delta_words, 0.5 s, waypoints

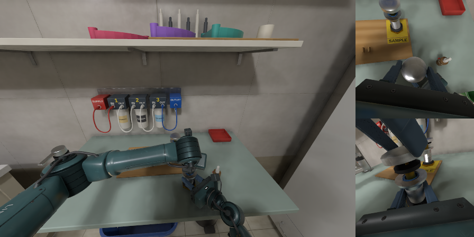R 49 480 363, -60 18 78, 79 0 61, 40. L 51 387 356, 11 83 55, 97 4 -25, 64. Base. Camera 521, 0 45 89, 100 0 0

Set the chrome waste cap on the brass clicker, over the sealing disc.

R right 1 down 2 tipaway 0 close 10 L right 1 down 9 away 1 cw 8 close 10 B500500500
